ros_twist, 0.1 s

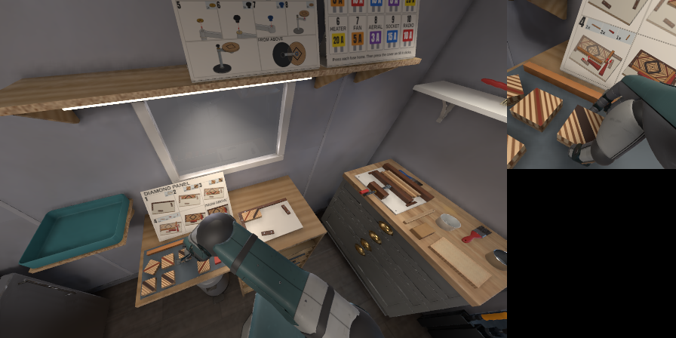R 244 594 38, -31 35 -88, 81 59 -5, 33, tips 15 13 124, 15 78 125, 6 43 67. Base. Camera 20 191 942, 69 15 -70, 21 -98 0

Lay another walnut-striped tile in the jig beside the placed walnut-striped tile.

twist: {linear: {x: 0.056, y: -0.067, z: 0.125}, angular: {x: -0.10, y: -0.11, z: 0.05}}
gripper: {position: 0.018}
thumb: {thumb_x: 0.000, thumb_y: 0.000, thumb_z: 0.000}
index: {index_x: 0.000, index_y: 0.000, index_z: 0.000}
middle: {middle_x: 0.000, middle_y: 0.000, middle_z: -0.010}
cmd_vel: {linear: {x: 0.000, y: 0.000}, angular: {z: 0.00}}
